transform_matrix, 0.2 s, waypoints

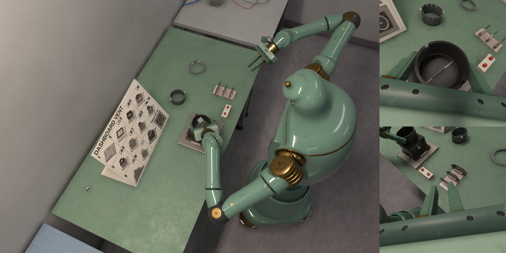R 375 -295 175, 52 64 -57, 77 -64 -1, 20. L 499 79 108, 52 -63 -57, -77 -64 0, 93. Base. Camera 201 756 1406, 23 -43 -87, -91 -40 -4
right matrix: 0.369 0.768 0.523 0.375 0.430 -0.640 0.637 -0.295 0.824 -0.010 -0.566 0.175; gripper: 0.020
left matrix: 0.369 -0.768 0.523 0.499 -0.437 -0.640 -0.632 0.079 0.821 0.004 -0.571 0.108; gripper: 0.093
base: 0.000 0.000 0.000

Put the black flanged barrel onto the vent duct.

right matrix: 0.368 0.768 0.524 0.375 0.430 -0.640 0.637 -0.294 0.824 -0.010 -0.566 0.176
left matrix: 0.367 -0.767 0.527 0.502 -0.435 -0.642 -0.632 0.078 0.822 0.003 -0.569 0.108; gripper: 0.074
